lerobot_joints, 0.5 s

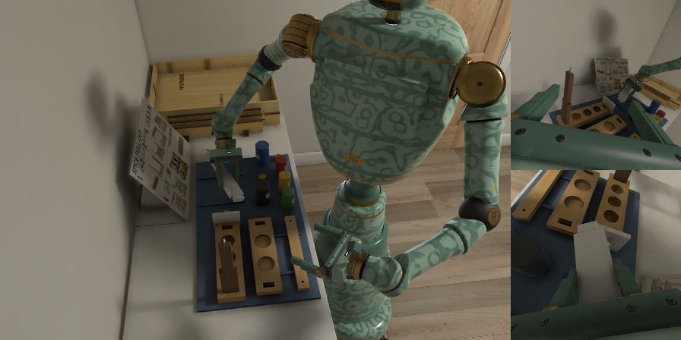R joints -41 38 14 93 112 -47 74, 228 -409 120, 55 45 -71, 83 -43 36, 51. L joints 32 24 -42 76 -78 71 -110, 455 19 330, 0 -99 -11, -100 0 -1, 110. Torso joints 531. Base. Camera 1071 305 1250, -58 -41 -70, -55 84 -3
{"right_j1.pos": -41.2, "right_j2.pos": 38.0, "right_j3.pos": 13.6, "right_j4.pos": 93.0, "right_j5.pos": 112.5, "right_j6.pos": -47.4, "right_j7.pos": 73.7, "right_grip.pos": 47, "left_j1.pos": 31.9, "left_j2.pos": 24.1, "left_j3.pos": -41.9, "left_j4.pos": 75.6, "left_j5.pos": -77.8, "left_j6.pos": 71.0, "left_j7.pos": -110.0, "left_grip.pos": 100, "t1.pos": 531.0, "forward.pos": 0.0, "left.pos": 0.0, "turn_left.pos": 0.0}

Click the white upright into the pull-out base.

{"right_j1.pos": -40.5, "right_j2.pos": 39.0, "right_j3.pos": 15.5, "right_j4.pos": 102.1, "right_j5.pos": 102.5, "right_j6.pos": -49.3, "right_j7.pos": 52.2, "right_grip.pos": 38, "left_j1.pos": 31.9, "left_j2.pos": 24.2, "left_j3.pos": -41.9, "left_j4.pos": 75.7, "left_j5.pos": -77.8, "left_j6.pos": 71.0, "left_j7.pos": -110.0, "left_grip.pos": 100, "t1.pos": 531.1, "forward.pos": 0.0, "left.pos": 0.0, "turn_left.pos": 0.0}
